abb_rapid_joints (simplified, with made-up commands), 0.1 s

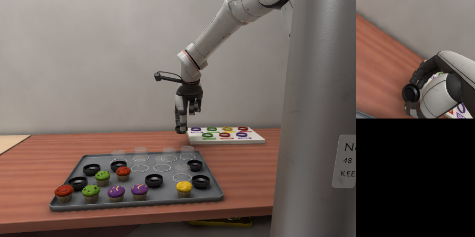R joints -23 24 89 -32 36 25, 727 255 898, 2 0 -100, 100 7 2, 44, tips 21 35 177, 34 101 178, 9 100 178, -14 60 82, -31 59 74. Torso joints 391. Base. Camera -215 249 1143, 97 2 -22, 3 -100 0
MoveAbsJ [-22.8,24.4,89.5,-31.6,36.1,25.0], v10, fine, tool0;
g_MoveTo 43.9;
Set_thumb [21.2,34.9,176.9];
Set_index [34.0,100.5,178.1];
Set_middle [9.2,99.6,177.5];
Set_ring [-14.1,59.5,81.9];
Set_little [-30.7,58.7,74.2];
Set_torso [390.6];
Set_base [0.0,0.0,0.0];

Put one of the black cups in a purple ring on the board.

MoveAbsJ [-17.8,25.1,88.8,-26.4,34.1,17.6], v400, fine, tool0;
g_MoveTo 29.4;
Set_thumb [21.8,40.8,175.9];
Set_index [33.5,96.5,177.4];
Set_middle [9.1,97.5,177.0];
Set_ring [-14.5,59.1,82.1];
Set_little [-29.9,58.3,75.0];
Set_base [0.0,0.1,0.0];
